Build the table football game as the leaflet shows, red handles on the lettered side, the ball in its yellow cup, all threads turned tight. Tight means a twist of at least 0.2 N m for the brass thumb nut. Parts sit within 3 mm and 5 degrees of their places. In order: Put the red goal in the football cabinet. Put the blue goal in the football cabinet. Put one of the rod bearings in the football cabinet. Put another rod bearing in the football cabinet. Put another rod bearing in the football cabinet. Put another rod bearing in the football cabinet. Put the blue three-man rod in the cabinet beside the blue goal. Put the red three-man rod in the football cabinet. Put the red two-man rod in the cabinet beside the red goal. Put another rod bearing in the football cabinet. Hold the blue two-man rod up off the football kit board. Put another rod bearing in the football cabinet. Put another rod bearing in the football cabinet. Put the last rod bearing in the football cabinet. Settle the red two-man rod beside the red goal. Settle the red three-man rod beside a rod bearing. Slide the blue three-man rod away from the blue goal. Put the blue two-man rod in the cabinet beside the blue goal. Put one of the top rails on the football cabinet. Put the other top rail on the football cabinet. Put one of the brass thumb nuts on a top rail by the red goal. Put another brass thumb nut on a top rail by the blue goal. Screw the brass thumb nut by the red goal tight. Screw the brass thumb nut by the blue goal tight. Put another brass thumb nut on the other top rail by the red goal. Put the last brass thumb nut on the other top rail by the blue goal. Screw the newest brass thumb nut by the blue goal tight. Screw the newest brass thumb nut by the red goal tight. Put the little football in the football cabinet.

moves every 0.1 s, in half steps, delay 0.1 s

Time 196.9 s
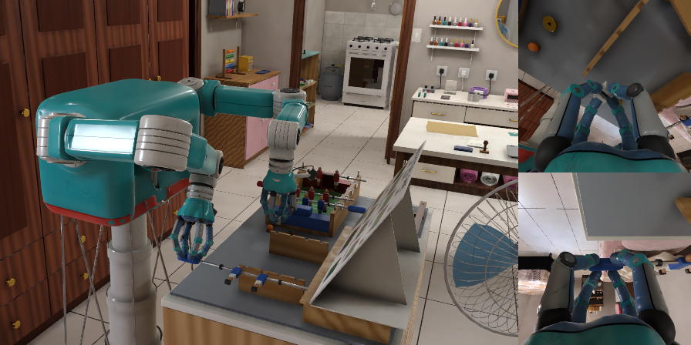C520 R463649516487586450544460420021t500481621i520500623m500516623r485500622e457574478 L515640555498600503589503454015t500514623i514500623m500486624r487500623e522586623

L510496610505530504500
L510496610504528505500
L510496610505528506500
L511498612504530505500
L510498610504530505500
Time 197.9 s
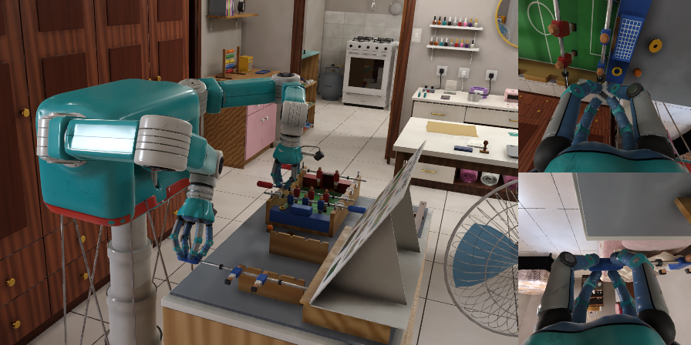C520 R463649516487586450544460420021t500481621i520500623m500516623r485500622e457574478 L522640614493599510550512414015t500514623i514500623m500486624r487500623e522583679

L511500607502530506500
L509502588500534507500
L507504565500540507500
L503506538498548507500
L502508519496554508500
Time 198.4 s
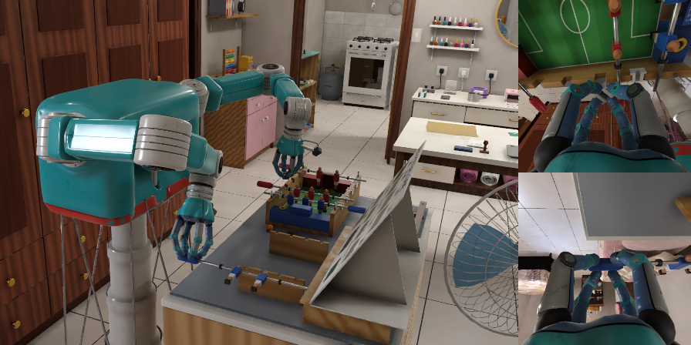C520 R463649516487586450544460420021t500481621i520500623m500516623r485500622e457574478 L525642638491599513520515403015t500514623i514500623m500486624r487500623e510580699

L500510507496556508500
L500510503496556508500
L498508501495554506500e500498500
L498508501495546506500
L498504501498528504500i492501496m501508496r506501497
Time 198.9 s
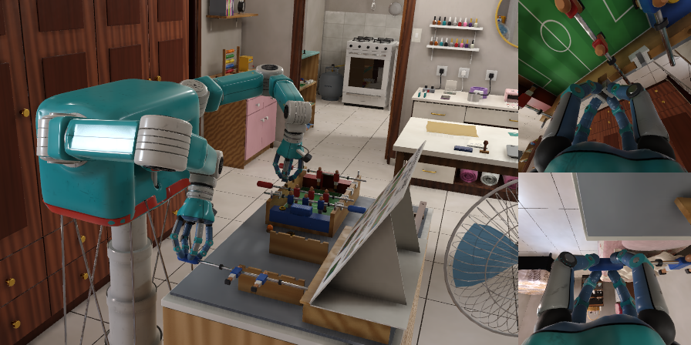C520 R463650516487586450544460420021t500481621i520500623m500516623r485500622e457574478 L525645639491599514469510405015t500514623i514500623m500486624r487500623e509581701

hold
Li492501496m501508496r506501497
Li492501497m501508497r506501498
Li492501497m501508497r506501498
L499504498506500498500i492501497m501508497r506501498
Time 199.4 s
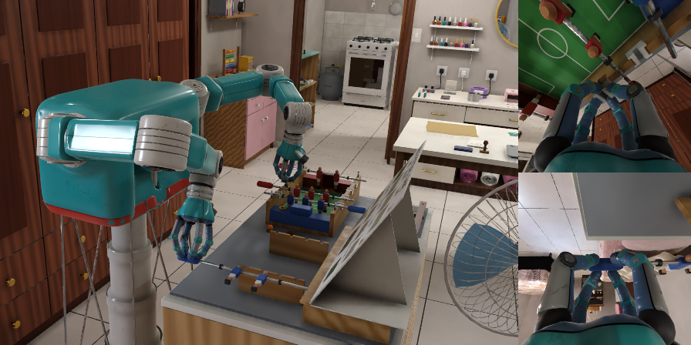C520 R463649516487586450544460420021t500481621i520500623m500516623r485500622e457574478 L525645639491599514461509408015t500514623i514500623m500486624r486500623e509581701

L499510498512500496500i492501496m501508496r506501497
L499512498512498496500
L499510498
Rt500520489i462501471m500463469r533501473 L497504500
L493500500i492501496m501508496r506501497
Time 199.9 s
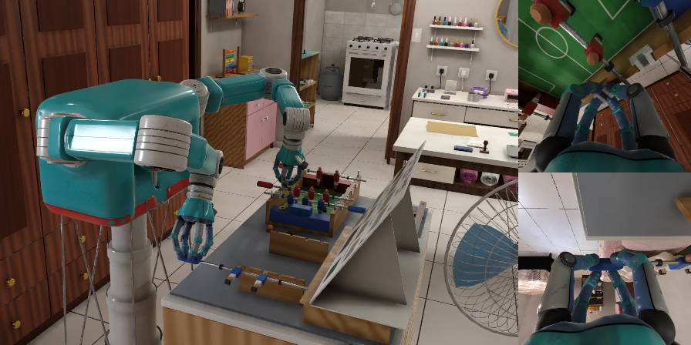C520 R463649516487586450544460420021t500481621i520500623m500516623r485500622e457574478 L525648639493598521462516409015t500514623i513500623m500486624r486500623e512583697

L493498500492500496500i492501496r506501497
L492500503484500489500i492501496r506501497
L494502505482500486500i492501496r506501497
L495504506483500488500i492501497r506501498
L495502504490502493500i492501497m501507497r506501498
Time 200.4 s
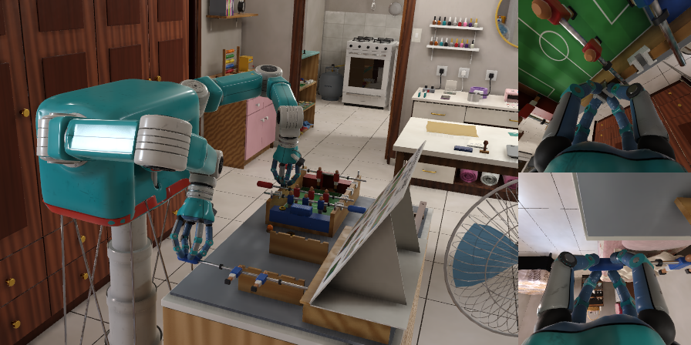C520 R463649516487586450544460420021t500481621i520500623m500516623r485500622e457574478 L524649639500599510464510407015t500514623i513500623m500486623r487500623e508582702

L497502502i493501496m501507497r506501497
Li492501496m501507497r506501497
Li493501496m501507497r506502497
Li493501497m501507497r506502497
L500502503i493502497m501507497r506502497
L501502502i493502497m501507497r506502497
Li493502497m501507497r506502497
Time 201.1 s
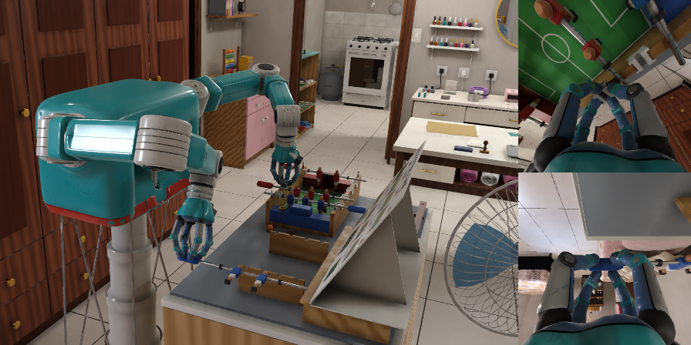C520 R463649516487586450544460420021t500481621i520500623m500516623r485500622e457574478 L524649639503600507463508407015t500514623i514500623m500486623r487500623e506581705

Li493502497m501507497r506502497
L501500502i493502497m501507497r506502497
Lt500496498i495501498m501505498r504501498
Lt500499499i498500499m500502499r502500499
Lt500501500i501500500m500499500r499500500
Lt500502500i502500500m500498500r498500500
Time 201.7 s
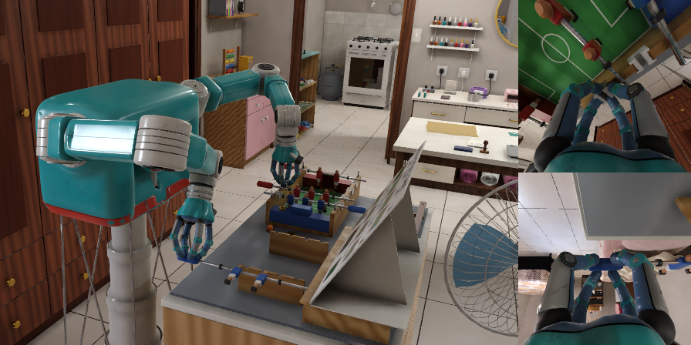C520 R463649516487586450544460420021t500481621i520500623m500516623r485500622e457574478 L524649639503600507463508407016t500515623i514500623m500486623r486500623e506581704

Lt500503500i504500500m500497500r497500500
Lt500505500i505500500m500496500r496500500
Lt500506500i505500500m500496500r495500500
Lt500506501
Lt500506501
